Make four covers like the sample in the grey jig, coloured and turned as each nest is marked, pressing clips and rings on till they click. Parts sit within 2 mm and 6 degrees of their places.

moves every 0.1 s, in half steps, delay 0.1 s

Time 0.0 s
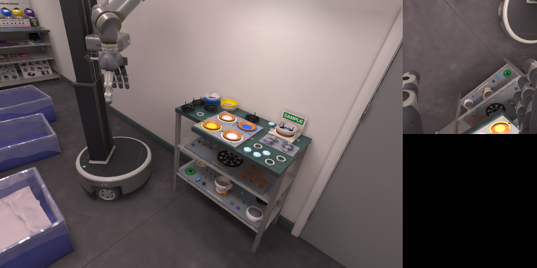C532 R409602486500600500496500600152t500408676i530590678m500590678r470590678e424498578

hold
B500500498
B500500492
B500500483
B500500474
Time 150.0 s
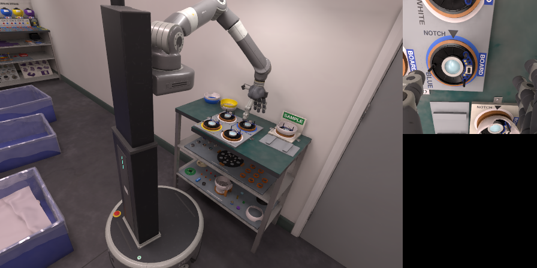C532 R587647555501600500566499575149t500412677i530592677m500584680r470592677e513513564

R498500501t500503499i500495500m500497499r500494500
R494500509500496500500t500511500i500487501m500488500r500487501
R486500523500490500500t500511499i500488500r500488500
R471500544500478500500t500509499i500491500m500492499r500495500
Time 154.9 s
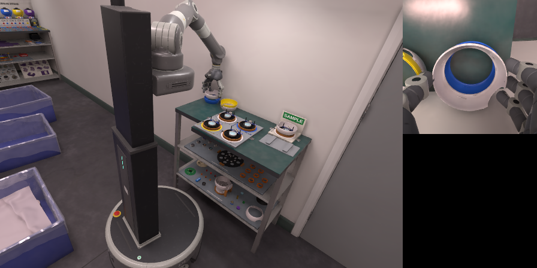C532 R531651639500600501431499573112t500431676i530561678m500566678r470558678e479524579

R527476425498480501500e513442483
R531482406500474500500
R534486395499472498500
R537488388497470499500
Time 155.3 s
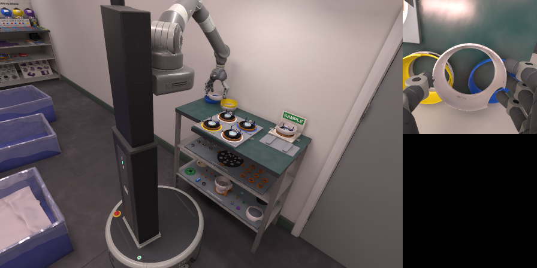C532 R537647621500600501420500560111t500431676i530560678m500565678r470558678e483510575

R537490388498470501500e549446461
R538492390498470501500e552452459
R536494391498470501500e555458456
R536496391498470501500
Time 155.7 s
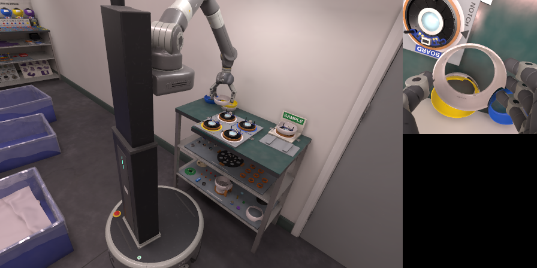C532 R545645597500600500408500539110t500431676i530560678m500565677r470558678e493497566

R532500400497474499500
R527504418499478498500
R519510439500484500500e554486458
R514514461498490501500e549496465
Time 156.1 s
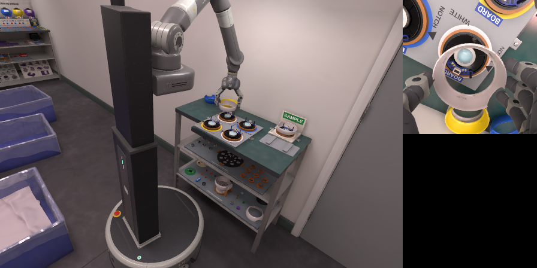C532 R552645576501600500402501521110t500431676i530560678m500565677r470558678e506490556

R508512479e531502481
R501506494e510502494
Re500502500
hold
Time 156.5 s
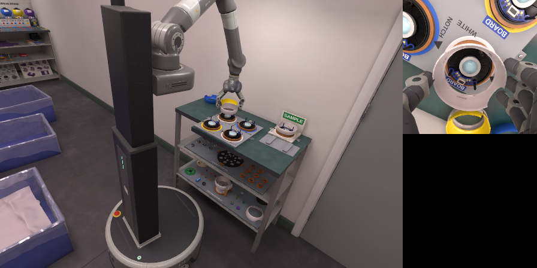C532 R553647573500600499402500518110t500431676i530560678m500565677r470558678e513490551

hold
R502514499t500507500i500497500m500490501r500497500
R500528500
R500534500
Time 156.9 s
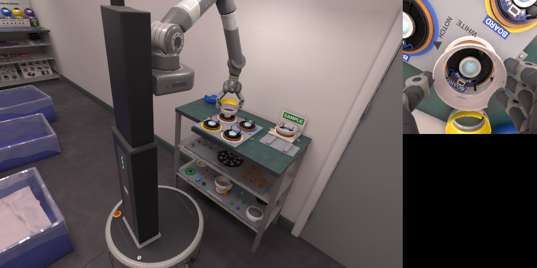C532 R553650573500600499402500518110t500431676i530560678m500565678r470556678e515492551

R502530499502502499500
R499522498
R499514498
R500506500
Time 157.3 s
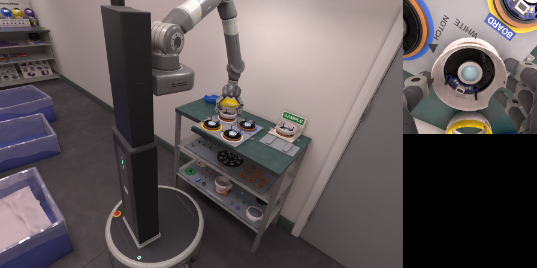C532 R553655572500600500402500519112t500430675i530560678m500566678r470556678e517496552

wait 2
Rt500507501i500499500m500492501r500501500
Rt500502500m500497500r500500501
Rt500499500i500501500m500501500r500501500
R500500500500502500500t500498500i500502500m500502500r500502500
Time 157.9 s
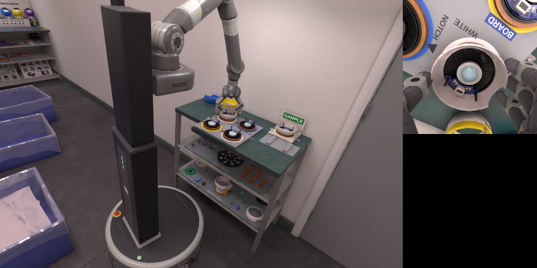C532 R553656572500600500402500519115t500429675i530560678m500567678r470557678e517496552

Rt500497500i500503500m500503500r500503500
R500500500500502500500t500496500i500504500m500504500r500505500
Rt500491500i500513500m500510500r500517500
R500496500t500495500m500507500
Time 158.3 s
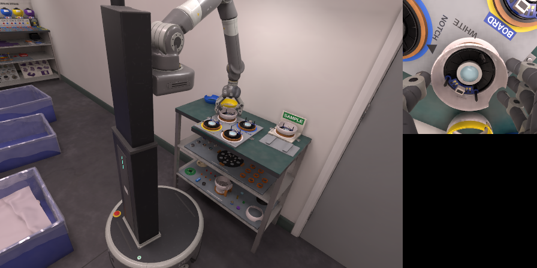C532 R553656573500600500402500520122t500425675i530564678m500571678r470561678e517496552

R499484503m500502500
R496474509500498500500t500501500m500499500e479482504
R490468530500500500500t500501501
R481468554500504500500
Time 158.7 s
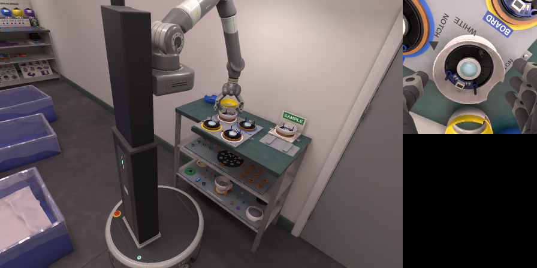C532 R552652574500600500402500520130t500422675i530575678m500576678r470574678e515494552

R475474578498508501500
R468486597498512501500
R464494609500512500500e440528551
R463498612500512500500e442536550
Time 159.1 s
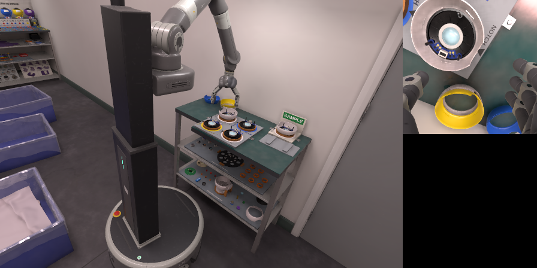C532 R545647596500600500404500528130t500422676i530575678m500576678r470575678e501496562

R462504610500512500500e448544546
R464508609502512499500e452548541
R465510611502512499500e458554538
R464512609500512500500e465562535
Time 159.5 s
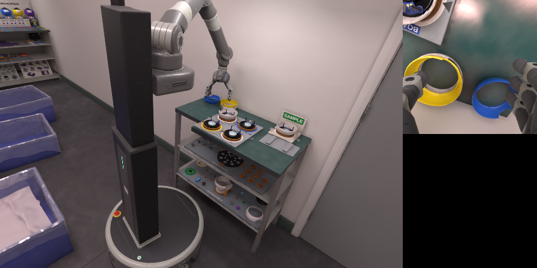C532 R538648617500600500407500536130t500422676i530575678m500576678r470575678e493504570

R468516600500512500500e472566531
R474518587502510499500e478564525
R481518561e484550517
R487514536503502501500
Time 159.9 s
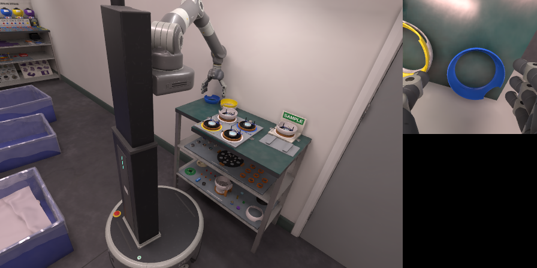C532 R531651638500600499410500543130t500422676i530575678m500576678r470575678e486519577

R495508515503502501500
hold
hold
hold
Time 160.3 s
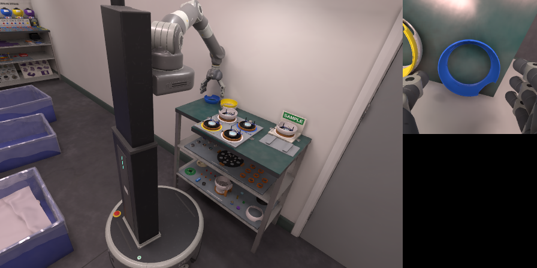C532 R530653642500600500410500544130t500422676i530575678m500576678r470575678e485523578

R502518499
R502536499
R502540499
R502530499
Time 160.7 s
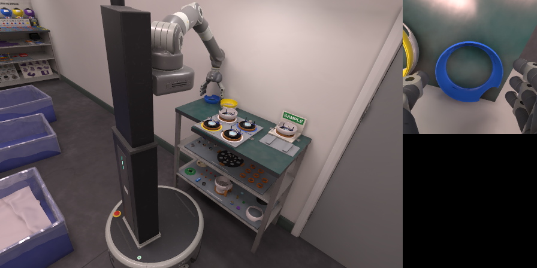C532 R530658641500600500410500544130t500422676i530575678m500576678r470575678e486526578

R502520499
R500512500
R500506500
hold
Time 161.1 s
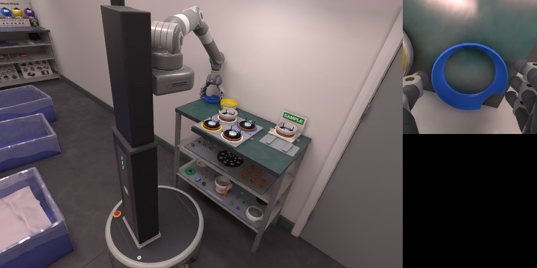C532 R530662641500600500410500544130t500422676i530575678m500576678r470575678e487530579

hold
Rt500504500i500496500m500495500r500497500
Rt500512500i500489500m500487500r500489500
Ri500489500m500487500r500489500
Rt500509500i500489500m500487500r500489500
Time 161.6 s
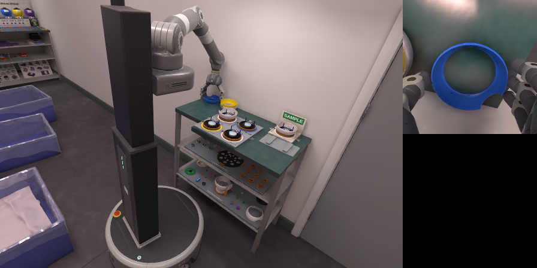C532 R530662641500600500410500544116t500428676i530568678m500568678r470568678e487530579

Rt500496500i500501500m500498501r500501500
Rt500499501i500502500m500497501r500502500
R500498500t500503501i500502500m500497501r500502500
R500488500
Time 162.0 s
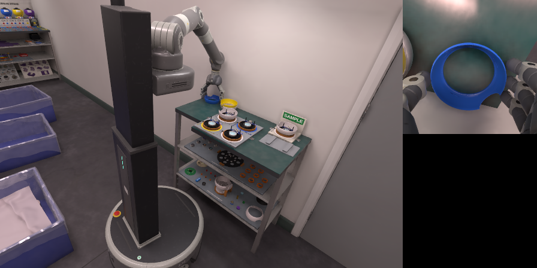C532 R530662641500600500410500544116t500427676i530565678m500566678r470565678e487530579

R501476497t500508500i500495500m500494500r500496500
R506456487m500493500
R514442470500496500500r500496500
R529438447500492500500t500506500i500497500m500491500r500497500
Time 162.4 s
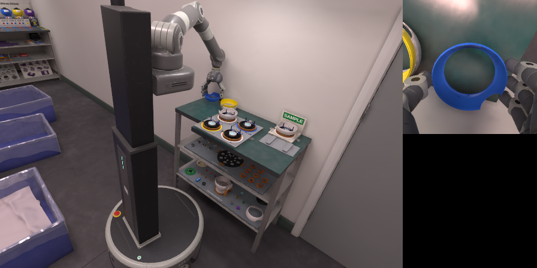C532 R531655640500600500410500544113t500430676i530561678m500567678r470562678e487525578

R540446424500488500500e518422472
R549458409500484500500e528428466
R556468400498484501500e540436461
R556480397498484501500e546448460
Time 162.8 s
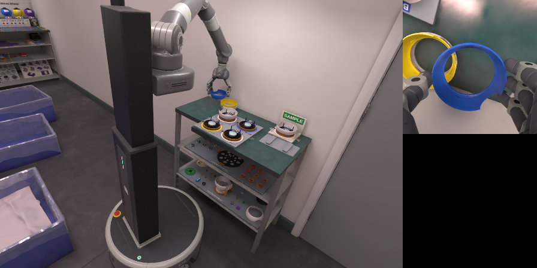C532 R541644622500600501406500534111t500431676i530560678m500566678r470560678e491507572

R556486397498484501500
R554492396498484501500
R558494396499484498500
R556498397500484500500e553474456
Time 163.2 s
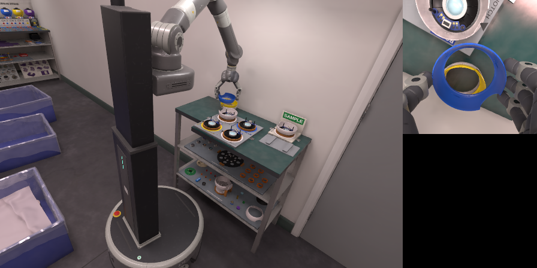C532 R553642599500600501402500522111t500431676i530560678m500565678r470560678e502497562

R556500397498484501500
R555502398498484501500
R555504395498484501500
R555504395500484500500
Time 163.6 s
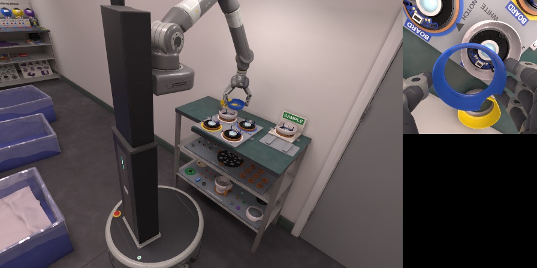C532 R566642576500600500400500509111t500431676i530560678m500565678r470560678e515491551

R555506398500484500500
R551510407500486500500
R545516416499488498500e558504429
R532520441499492498500e551510438
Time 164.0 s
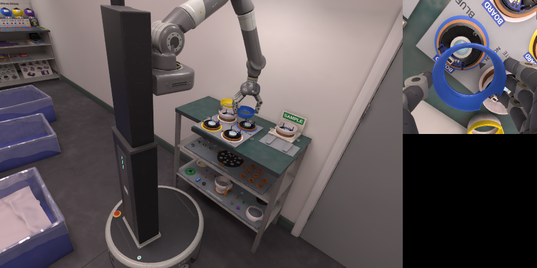C532 R578644553500600500400500496111t500431676i530559678m500565677r470560678e532490532

R520520464500496500500e536512459
R508512486500498500500
hold
hold
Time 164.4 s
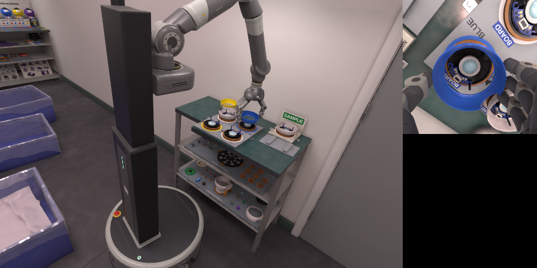C532 R581647548500600501400500494111t500431676i530559678m500565677r470560678e537492527

hold
R501514497500498500500
R501528497e520522490
R499534498e524526485
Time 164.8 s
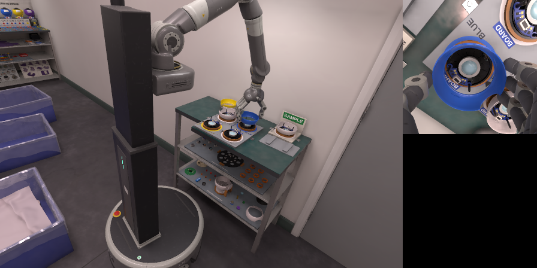C532 R581649547500600500400500493111t500431676i530559678m500565677r470560678e537493527

R500530500e520524487
R500522500e515518493
R501512502e510510494
R500506500
